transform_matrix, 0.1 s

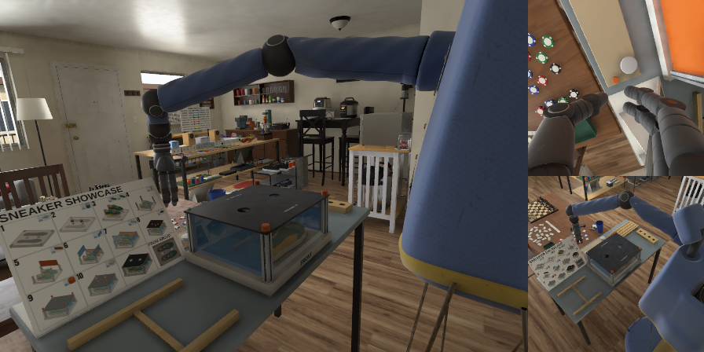R 979 83 169, -3 2 -100, -93 38 3, 25, tips 0 -25 176, 15 23 178, -15 23 178. Base. Camera 54 610 476, 64 -74 -23, -76 -65 -4
matrix: -0.377 -0.926 -0.031 0.979 -0.926 0.377 0.016 0.083 -0.003 0.035 -0.999 0.169; gripper: 0.025; thumb: 0.000 -0.025 0.176; index: 0.015 0.023 0.178; middle: -0.015 0.023 0.178
base: 0.000 0.000 0.000

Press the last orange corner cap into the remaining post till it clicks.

matrix: -0.371 -0.928 -0.020 0.979 -0.929 0.371 0.017 0.085 -0.009 0.025 -1.000 0.114; thumb: 0.000 -0.024 0.177
